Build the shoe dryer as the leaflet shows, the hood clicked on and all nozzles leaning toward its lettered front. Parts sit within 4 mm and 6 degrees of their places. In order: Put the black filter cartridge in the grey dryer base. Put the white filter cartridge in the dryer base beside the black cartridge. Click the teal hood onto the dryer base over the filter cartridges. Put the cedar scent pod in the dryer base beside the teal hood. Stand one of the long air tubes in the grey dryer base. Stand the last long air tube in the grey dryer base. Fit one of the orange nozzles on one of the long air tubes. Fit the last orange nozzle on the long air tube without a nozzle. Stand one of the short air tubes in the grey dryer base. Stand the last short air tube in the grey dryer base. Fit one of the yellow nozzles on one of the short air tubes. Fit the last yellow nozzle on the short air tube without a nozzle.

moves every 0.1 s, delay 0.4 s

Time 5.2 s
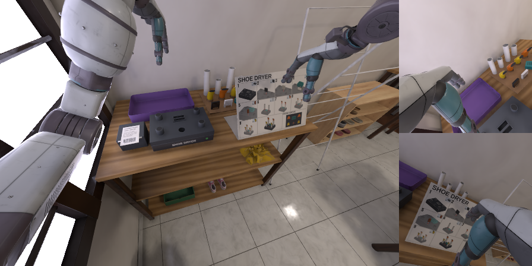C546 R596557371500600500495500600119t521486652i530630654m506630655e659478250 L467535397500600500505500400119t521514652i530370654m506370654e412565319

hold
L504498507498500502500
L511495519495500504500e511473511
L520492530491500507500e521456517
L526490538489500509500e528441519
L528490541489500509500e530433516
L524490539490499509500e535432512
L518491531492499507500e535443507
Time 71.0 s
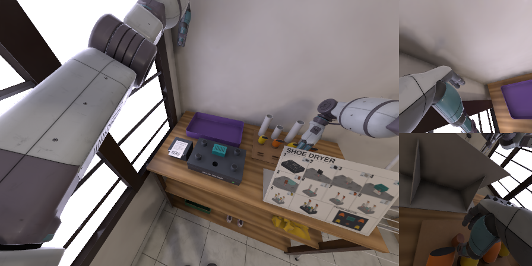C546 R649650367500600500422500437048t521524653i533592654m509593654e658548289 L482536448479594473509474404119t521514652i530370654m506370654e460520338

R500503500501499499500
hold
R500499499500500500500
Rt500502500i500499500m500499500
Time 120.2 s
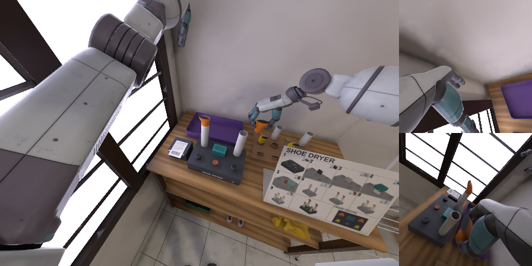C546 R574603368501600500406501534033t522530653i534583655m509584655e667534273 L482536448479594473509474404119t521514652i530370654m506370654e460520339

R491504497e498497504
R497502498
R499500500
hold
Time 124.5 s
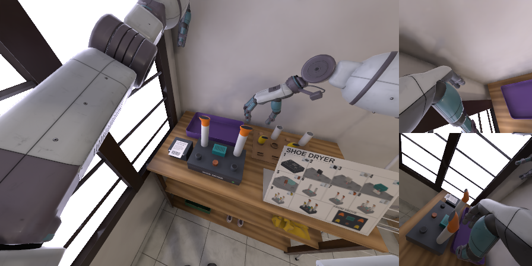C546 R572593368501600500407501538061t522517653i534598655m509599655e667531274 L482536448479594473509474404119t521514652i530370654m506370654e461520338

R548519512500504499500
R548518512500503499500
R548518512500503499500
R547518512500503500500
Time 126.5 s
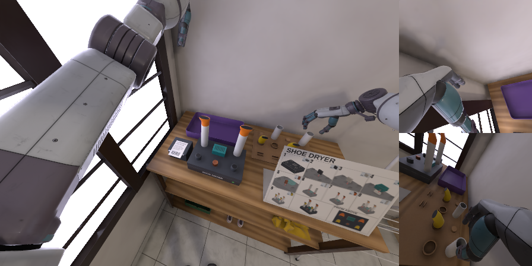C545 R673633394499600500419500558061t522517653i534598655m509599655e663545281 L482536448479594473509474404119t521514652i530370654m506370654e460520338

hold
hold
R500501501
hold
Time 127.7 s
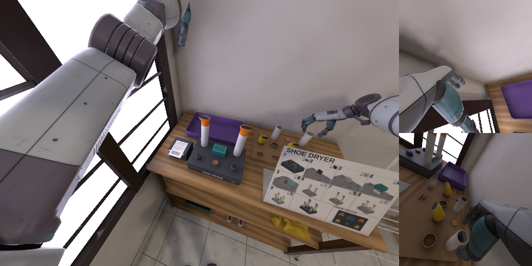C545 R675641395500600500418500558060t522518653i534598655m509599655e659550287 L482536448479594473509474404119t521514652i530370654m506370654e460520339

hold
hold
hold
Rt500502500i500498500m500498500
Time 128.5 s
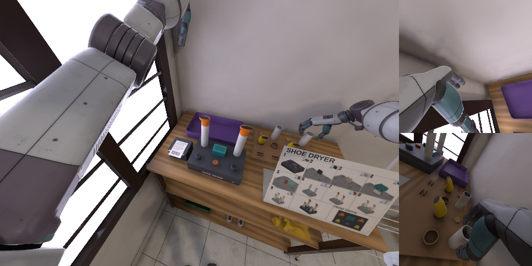C545 R676649395500600500419500558060t522518653i534598655m509599655e657555289 L482536448479594473509474404119t521514652i530370654m506370654e460520338

Ri500495500m500495500
Rt500504500i500495500m500494500
Rt500504500i500495500m500494500
Rt499504500i500495500m500494500
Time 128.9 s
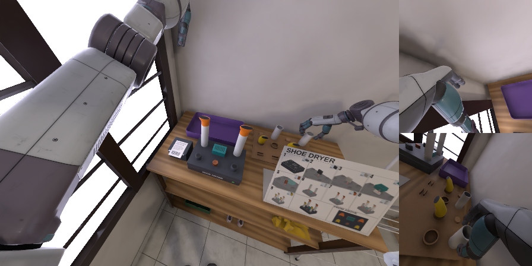C546 R676649395500600500419500558050t522523653i534592655m509593655e657555289 L482536448479594473509474404119t521514652i530370654m506370654e460520338

Rt499504500i500495500m500494500
Rt500499500i500495500m500499500
Rt500501500i500499500m500498499
Rt501510498i499497499m500495498
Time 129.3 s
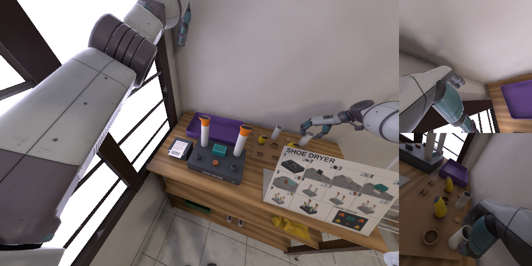C546 R676649395500600500419500558038t522527653i534586655m509585655e657555289 L482536448479594473509474404119t521514652i530370654m506370654e460520338

Rt501519496i499495498m500492497
R500499500t501517496i499494498
R499490500t501516497i499493498m500492497
R497479499
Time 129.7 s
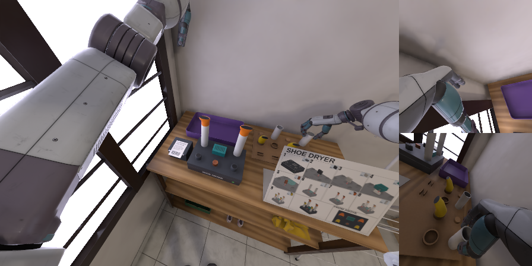C545 R676649395500600500419500558036t521526654i534583655m509583655e657555289 L482536448479594473509474404119t521514652i530370654m506370654e460520338

R491469496
R482465491
R472464486
R465465482t501516496i499492498m499491497
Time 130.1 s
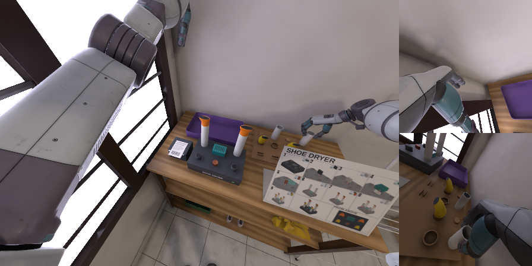C546 R675646395500600500419500558033t522529653i534583654m509583655e658554288 L482536448479594473509474404119t521514652i530370654m506370654e460520338

R461468480t501518496i499491498m499490497
R459470480500501501500t501521495i499490498
R457472479500502501500m500489496
R456474478t501521495
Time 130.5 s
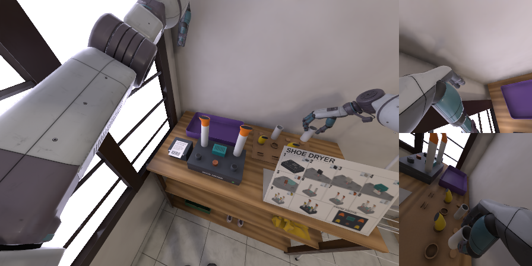C546 R666631391501600500419501558033t522529653i534583654m509583654e665546277 L482536448479594473509474404119t521514652i530370654m506370654e460519338

R456475478500502502500
R456476478499502502500
R456476478499502501500
R456477478
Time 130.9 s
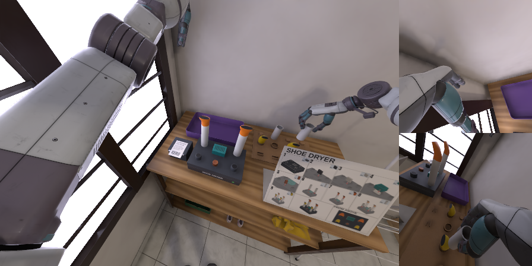C546 R648618381502600500420501560033t522529653i534583655m509583655e672540261 L482536448479594472509474404119t521514652i530370654m506370654e460519338

R455479478500501501500
R455480478500502501500
R454481477499502501500
R454481477499502501500
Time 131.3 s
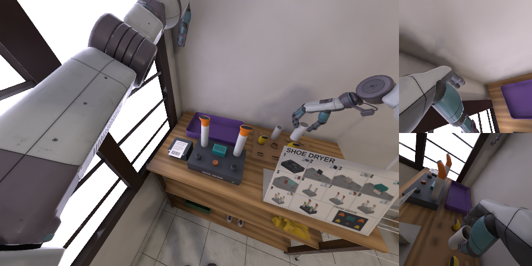C545 R629607371501600500422501562033t522529653i534583655m509583655e674539250 L482536448479594473509474404119t521514652i530370654m506370654e460519338

R453483477
R453484478500502501500
R452487478
R451489478500502501500
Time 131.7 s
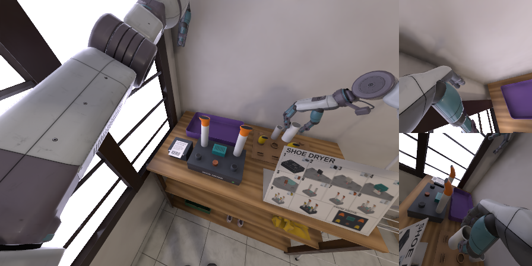C545 R609598361501600500423501564033t522529653i534583655m509583655e675538244 L482536448479594473509474404119t521514652i530370654m506370654e460520338

R451492479
R450493480500502501500e497494518
R449497481499502501500e496493522
R442498481500503501500
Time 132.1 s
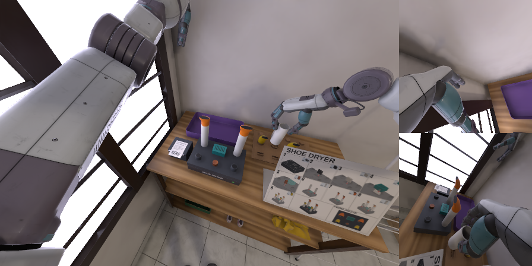C545 R589592351501600500425501567033t522529653i534583655m509583655e676537243 L482536448479594473509474404119t521514652i530370654m506370654e460520338

R443504485500502500500
R447510490499502500500
R448514496500503501500
R449518500500503501500e478500554
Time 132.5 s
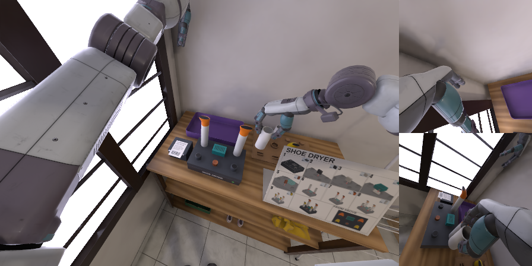C545 R566590342501600500428500569033t522529653i534583655m509583655e674536250 L482536448479594473509474404119t521514652i530370654m506370654e460520339

R451522504500502500500e473502557
R452525508500502500500e469507556
R454527512501503501500e466511552
R456529515501503500500e464514550
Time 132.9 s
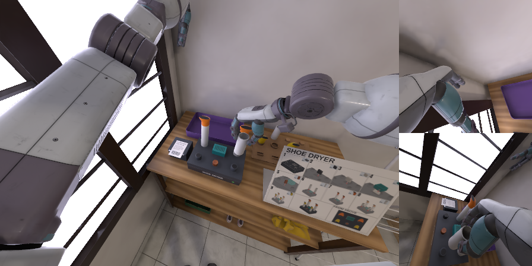C546 R544594339500600500431500572033t522529653i534583655m509583655e668535270 L482536448479594473509474404119t521514652i530370654m506370654e461520338

R459531519500503500500e463518546
R461530523501503500500e463519541
R465530524e466519534
R470528523e470518527
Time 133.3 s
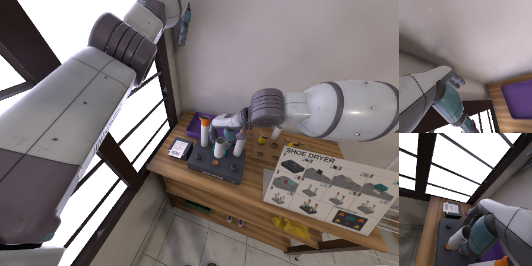C546 R523606343500600500434501575033t522529653i534583655m509583655e655537295 L482535448479594473509474404119t521514652i530370654m506370654e461519338

R480522518e479514517
R490515512e488510509
R497509506e495506503
R499504503
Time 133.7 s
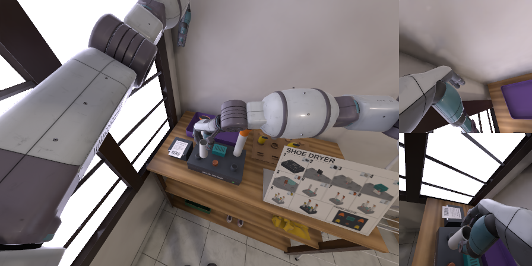C546 R506618352501600499436501577033t522529653i534583655m509583655e638545313 L482536448479594473509474404119t521514652i530370654m506370654e461520338

hold
hold
hold
R500500501
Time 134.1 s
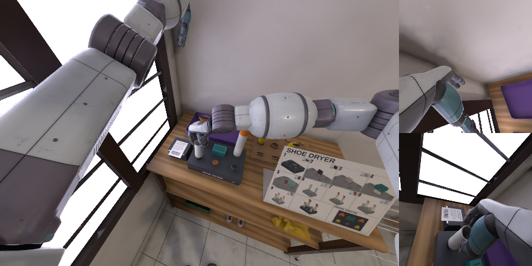C546 R501624356501600500436501577033t522529653i534583655m509583655e632549319 L482536448479594473509474404119t521514652i530370654m506370654e460520338

hold
hold
hold
R500504499
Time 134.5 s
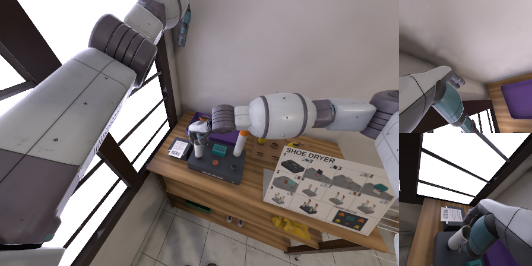C546 R501624356501600500436500577033t522529653i534583655m509583655e632549319 L482536448479594473509474404119t521514652i530370654m506370654e461520338

R500507498500500501500
R500508498
R500508500
R500510501
R500511500
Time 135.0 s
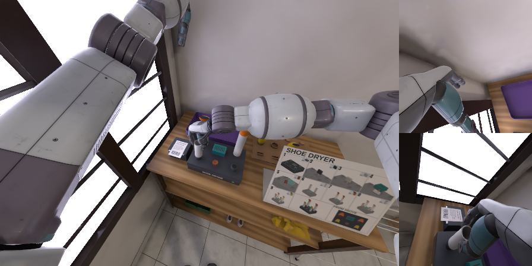C545 R501626356500600500436500577033t522529653i534583655m509583655e631550319 L482536448479594473509474404119t521514652i530370654m506370654e460520338

R500512499
R500511500
R500507500
hold
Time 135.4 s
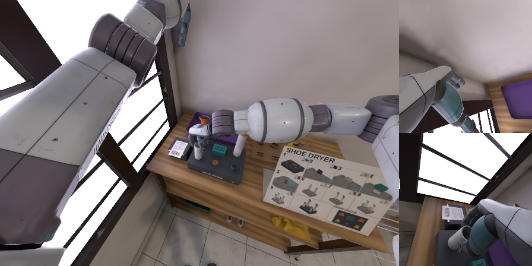C546 R501630356500600500436500577033t522529653i534583655m509583655e631553318 L482536448479594473509474404119t521514652i530370654m506370654e460520338

hold
hold
R500502500t501516497i499492498m499492498
R500501500t500505499i499497499m500497499
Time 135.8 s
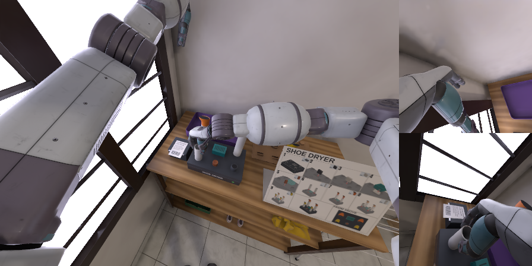C545 R501633356499600500436499577033t522529653i534582655m509583654e631555318 L482536448479594473509474404119t521514652i530370654m506370654e460520339

Rt500499500i500501500m500501500
hold
Ri500501500m500501500
Rt500499500i500501500m500501500
Rt500497500i500503500m500503500
R500498500t500493500i500509500m500509500
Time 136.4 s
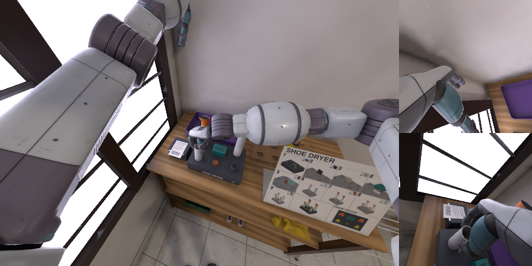C546 R501633356500600500436500577035t522528653i534583655m509583655e631555318 L482536448479594473509474404119t521514652i530370654m506370654e460520338

R500487500t500491500i500511500m500511500e501489502
R501475499t500491500i499511500m500511500e502482501
R504467493t500496500i499506500e507480497
R510463487t500499500m500503500e513479492
R519462483e521478484
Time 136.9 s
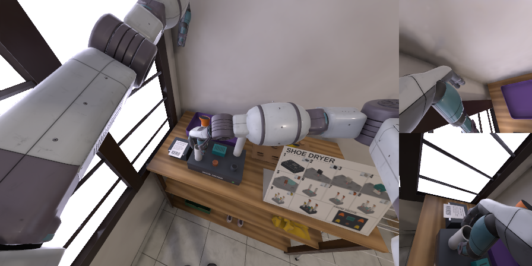C546 R501633356500600500436500577043t522524653i534588655m509588655e631555318 L482536448479594473509474404119t521514652i530370654m506370654e460520338

R526461484499499500500
R533461490499497500500
R537464497499496500500
R540466505499497500500
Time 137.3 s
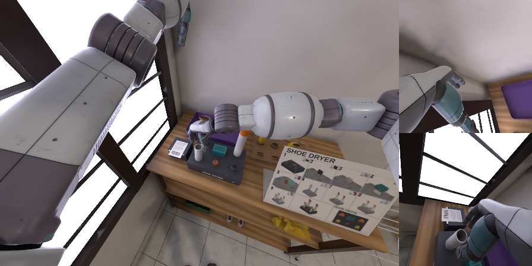C546 R503619353500600501436499577061t521517653i533598655m509599655e635547316 L482535448479594473509474404119t521514652i530370654m506370654e461520338

R541468511499497500500e527482465
R542472516499497500500e525485465
R544476518500497500500e522491466
R546480520500498499500e520495468
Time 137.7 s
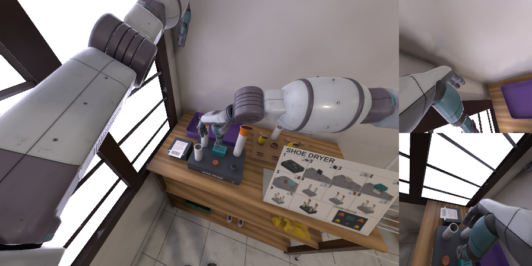C545 R517603349499600500433499575061t521517653i533598655m509599655e648538304 L482536448479594473509474404119t521514652i530370654m506370654e460520339

R547487521499498499500e516499472
R547491523500497500500e513500474
R547495523500497500500
R547501523500498500500
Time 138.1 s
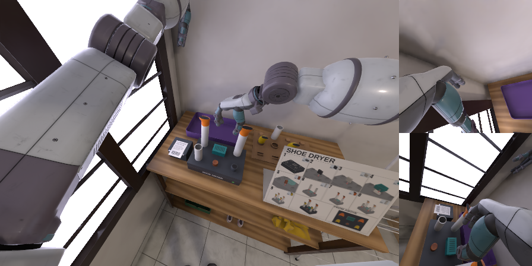C546 R535590355499600500430499571061t521517653i533598655m509599655e659532288 L482535448479594473509474404119t521514652i530370654m506370654e460520338

R547504524500498499500
R546507525500498499500
R545511524500498500500
R545515524500498500500e503503494
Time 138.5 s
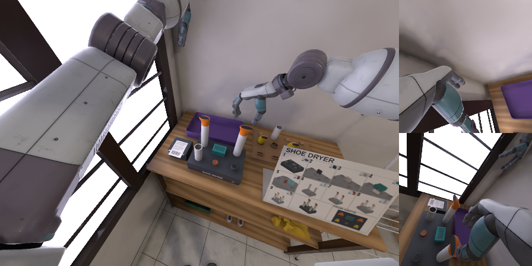C545 R555587365500600500427500568061t521517653i533598655m509599655e665532277 L481536449479594473509474404119t521514652i530370654m506370654e461519339

R545517524500498499500e501502498
R543519524500498499500e500504501
R541520525501498499500e498505505
R541524524501498499500e497506507
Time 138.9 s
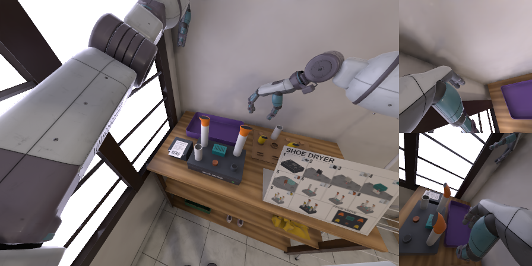C546 R576589375499600500425500566061t521517653i533598655m509599655e668535271 L482536448479594473509474404119t521514652i530370654m506370654e461520339

R540525523500498499500
R540527522500498499500
R538528522500498499500
R538529522501498499500
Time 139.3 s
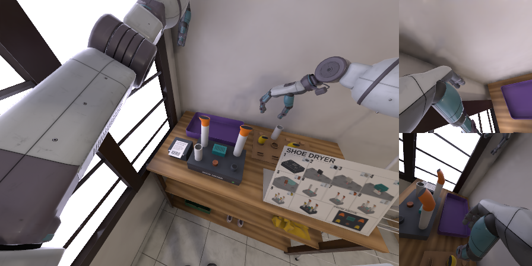C546 R594597386500600500422500563061t521517653i533598655m509599655e668536271 L482535448479594473509474404119t521514652i530370654m506370654e460520338

R537530522501498499500
R535532521e490510519
R533534520500499500500e488511521
R529536517e488514519
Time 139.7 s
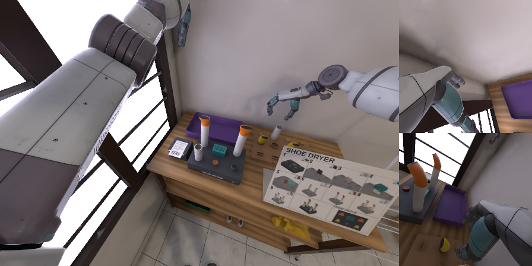C545 R612609396500600499420500560061t521517653i533598655m509599655e666540276 L482536448479594473509474404119t521514652i530370654m506370654e460520339

R522536513e489515516
R514529509
R507520504501500498500
R502511501
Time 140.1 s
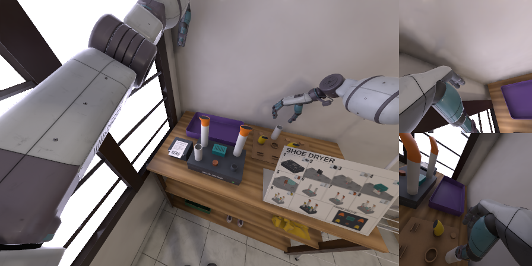C545 R627623405499600499419500558061t521517653i533598655m509599655e661545284 L482536448479594473509474404119t521514652i530370654m506370654e460520338

R500504499
hold
hold
hold
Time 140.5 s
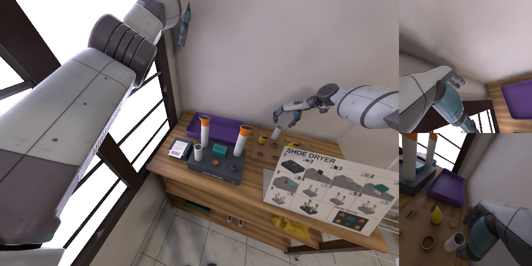C546 R634636409500600500419500558061t521517653i533598655m509599655e657551290 L482535448479594473509474404119t521514652i530370654m506370654e460520338

hold
R500508500
R499516500
R499521500
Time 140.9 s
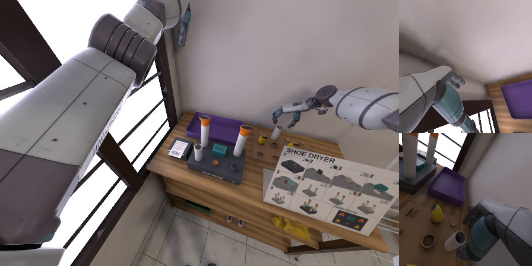C545 R634637409501600500419501558061t521517653i533598655m509599655e657551290 L482535448479594473509474404119t521514652i530370654m506370654e460520339

R500520500
R500517500
R500513500
R500507500
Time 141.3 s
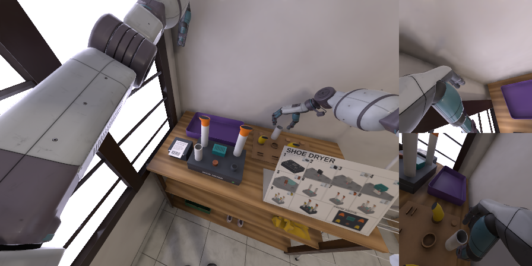C545 R634640409501600500419501558061t521517653i533598655m509599655e657553291 L482535448479594473509474404119t521514652i530370654m506370654e460520339

hold
hold
hold
R500501500t500503500i500498500m500498500
